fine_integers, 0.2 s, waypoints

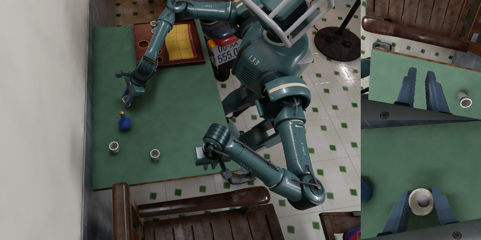R 615 -24 40, 51 10 -85, 21 -98 1, 34. L 331 382 171, 0 1 -100, 100 0 0, 16. Base. Camera 487 718 1067, -8 -51 -86, -99 14 1
61457,-2391,4015,-29612,-3227,-8393,3427,33144,38155,17052,-22129,-22209,-97,1591,0,0,0

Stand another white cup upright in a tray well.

61302,-2772,5315,-29615,-3227,-8401,30,33137,38158,17054,-22130,-22211,-96,1591,-2,-9,-1
